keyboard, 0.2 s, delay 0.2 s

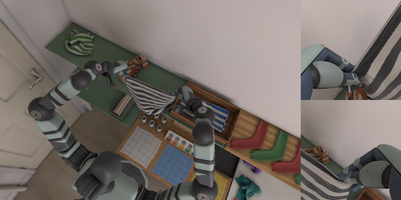R 143 674 341, -51 82 27, 23 -17 96, 0, tips 9 42 104, 18 39 104, 3 45 108, -11 38 102. L -77 717 463, 23 97 6, -64 20 -74, 0, tips 11 -37 105, 18 -44 106, 4 -44 106, -10 -38 102. Base. Camera 1431, 5 91 42, 100 -6 0

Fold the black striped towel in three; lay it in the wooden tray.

R> d5 f1 s13 q1 l2 L> d2 r16 s9 i2 e5 j2
